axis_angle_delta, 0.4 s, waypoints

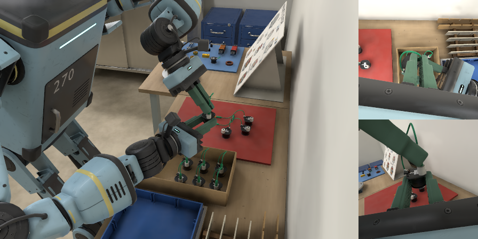R 504 -21 184, 50 86 0, 86 -50 2, 25. L 505 -30 231, 62 -16 -77, -25 -97 0, 6. Base. Camera 644 -653 667, -26 76 -60, 95 30 -4

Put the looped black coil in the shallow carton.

right position: -0.1 -0.1 -0.5; rotation: -0.48 0.87 -0.08 0.4; gripper: 4.5
left position: 0.0 0.0 0.1; gripper: 0.0
